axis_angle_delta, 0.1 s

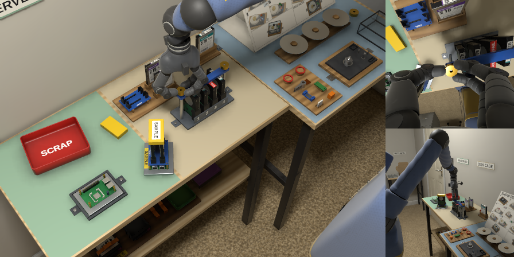R 684 217 125, 0 0 -100, -23 -97 0, 13, tips 0 -19 158, 15 17 159, -15 16 159. Camera -95 732 1170, 50 -36 -79, -58 -81 0

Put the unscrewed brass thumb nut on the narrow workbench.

position: 0.0 -0.1 0.2; rotation: 0.00 0.00 1.00 28.2; gripper: 0.0; thumb: 0.0 0.9 -0.5; index: 0.0 -0.6 -0.3; middle: 0.0 -0.7 -0.3
